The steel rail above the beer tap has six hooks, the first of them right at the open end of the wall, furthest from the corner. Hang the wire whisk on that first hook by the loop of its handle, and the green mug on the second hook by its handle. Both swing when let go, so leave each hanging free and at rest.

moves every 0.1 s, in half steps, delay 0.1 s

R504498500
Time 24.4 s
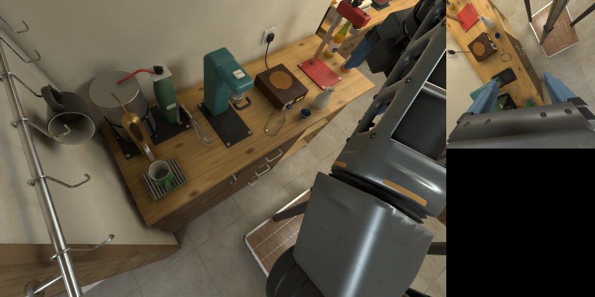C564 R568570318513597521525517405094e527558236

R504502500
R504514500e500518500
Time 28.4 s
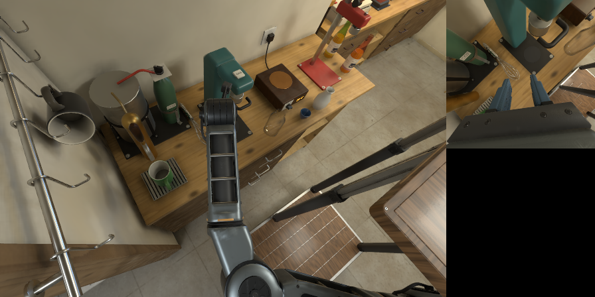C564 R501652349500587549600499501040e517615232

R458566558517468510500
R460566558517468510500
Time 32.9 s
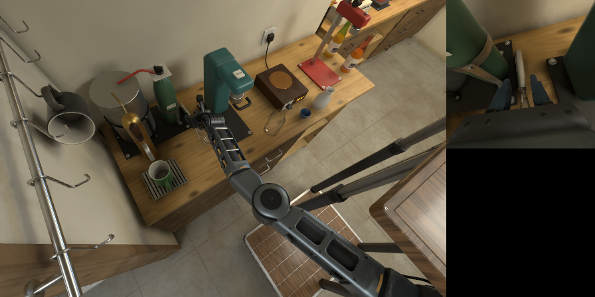C564 R472703387455568557583509556040e541644276

R502506504
R500504502
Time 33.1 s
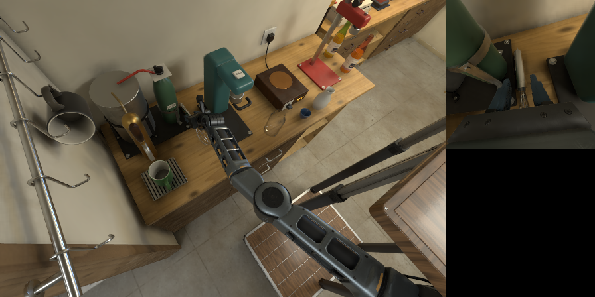C564 R472704388455568557583508555040e542645277

R502504502
R500506500
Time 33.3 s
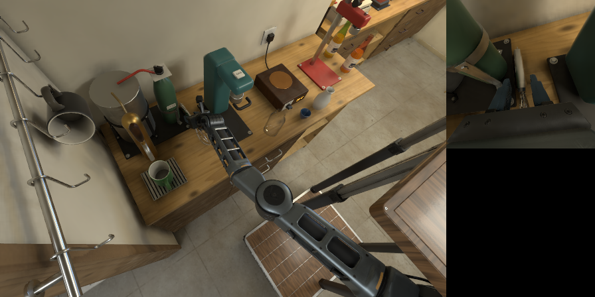C564 R471705388455568557583509555040e544645279

R502506498
R504506498
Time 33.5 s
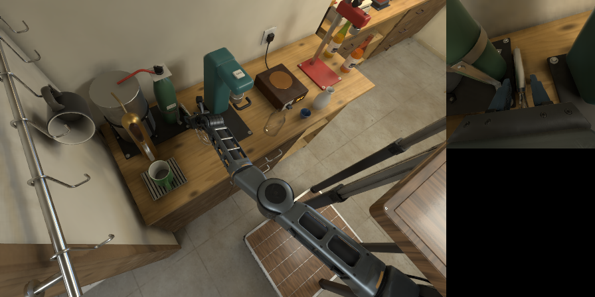C564 R471706388455568557583509556040e545646280

R502506498
R502496498
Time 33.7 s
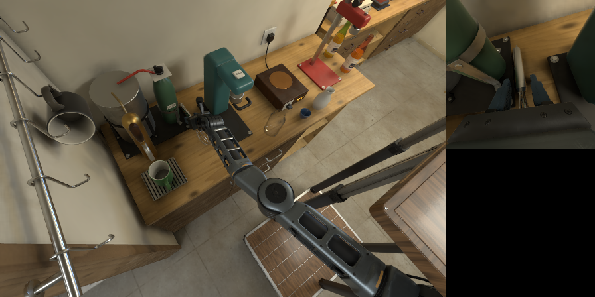C564 R471707388455568557583509556040e546646280

hold
hold
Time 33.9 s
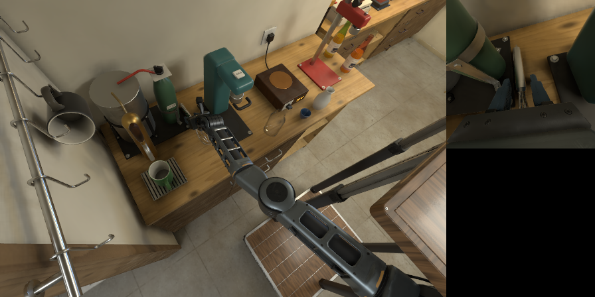C564 R471707388455569557583508555040e546646281

hold
hold
